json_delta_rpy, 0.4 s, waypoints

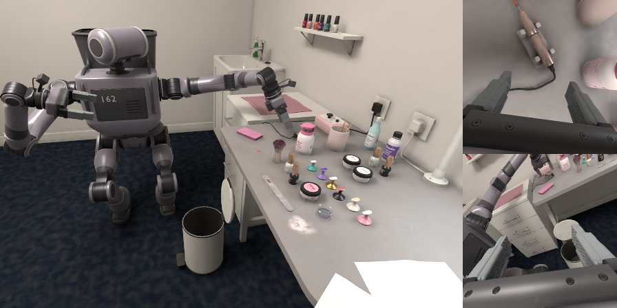R 410 -57 905, -9 96 -27, 96 1 -28, 94. L 448 679 811, 17 46 -87, 98 -19 9, 85. Camera 1355 181 1229, -83 24 -50, 26 97 4

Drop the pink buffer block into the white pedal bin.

{"left": {"position": {"x": -27.9, "y": -84.3, "z": 6.4}, "rotation": {"roll": 1.7, "pitch": 3.0, "yaw": -25.8}}}
